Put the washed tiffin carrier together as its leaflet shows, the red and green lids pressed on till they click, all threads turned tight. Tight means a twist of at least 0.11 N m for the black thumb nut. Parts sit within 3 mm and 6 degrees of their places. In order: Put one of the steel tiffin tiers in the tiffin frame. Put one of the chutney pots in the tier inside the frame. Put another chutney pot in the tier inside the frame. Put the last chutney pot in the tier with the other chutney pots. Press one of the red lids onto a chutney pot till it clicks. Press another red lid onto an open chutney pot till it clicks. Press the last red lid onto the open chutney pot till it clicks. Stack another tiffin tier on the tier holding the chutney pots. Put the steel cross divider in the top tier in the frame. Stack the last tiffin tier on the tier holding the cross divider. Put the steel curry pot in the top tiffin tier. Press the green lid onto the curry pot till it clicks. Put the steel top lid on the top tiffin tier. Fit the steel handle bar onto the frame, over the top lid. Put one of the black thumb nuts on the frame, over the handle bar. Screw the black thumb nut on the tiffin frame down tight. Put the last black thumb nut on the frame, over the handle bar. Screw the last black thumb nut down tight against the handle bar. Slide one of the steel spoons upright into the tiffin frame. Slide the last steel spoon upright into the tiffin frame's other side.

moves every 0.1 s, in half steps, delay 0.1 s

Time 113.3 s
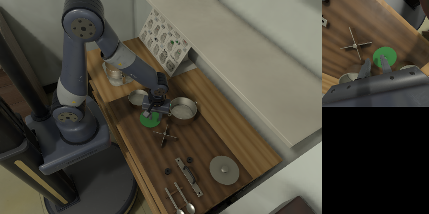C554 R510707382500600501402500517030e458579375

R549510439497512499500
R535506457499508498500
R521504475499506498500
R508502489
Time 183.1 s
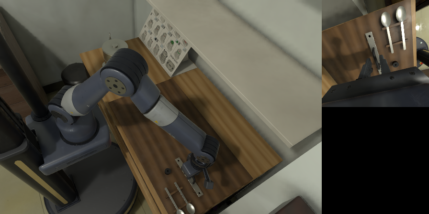C554 R546712322500600500413500450026e485599346

R498522501
R498512501
hold
hold
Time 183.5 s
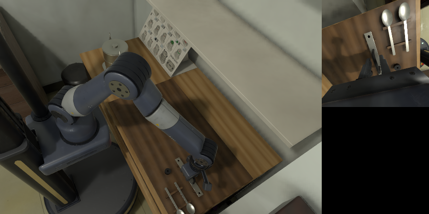C554 R546716322500600500413500450026e487600346

R500500500500500500474
hold
hold
R498498501
hold
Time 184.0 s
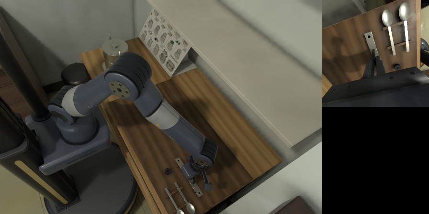C554 R546716322500600500413500450009e487600346

hold
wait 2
R494482507
R490466516
R476460538
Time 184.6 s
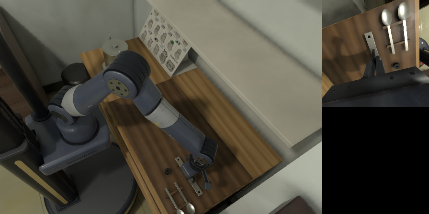C554 R546713323500600500413500450008e486599346

R464460559
R455456574
R450454581
R448454582501502502500
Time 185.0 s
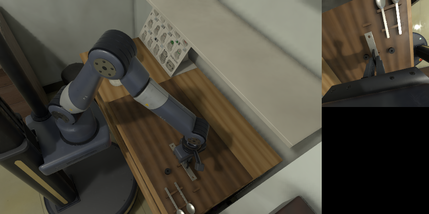C554 R538704337500600499413500450008e478590354

R448454582
R449454584
R451454583
R451456583503502501500
